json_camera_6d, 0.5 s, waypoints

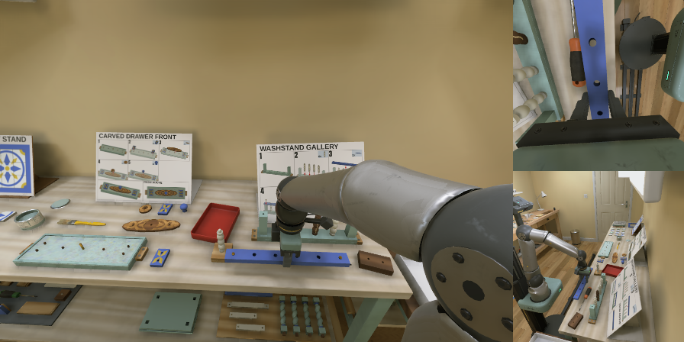R 84 241 584, 0 86 52, -5 52 -85, 33. Camera 583, 0 -86 -52
{"arm": {"position": [0.084, 0.241, 0.584], "rotation": [0.999, 0.025, -0.042, -0.048, 0.518, -0.854], "gripper": 0.033}}

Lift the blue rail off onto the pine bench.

{"arm": {"position": [0.065, 0.296, 0.600], "rotation": [0.999, 0.028, -0.040, -0.048, 0.516, -0.855], "gripper": 0.023}}
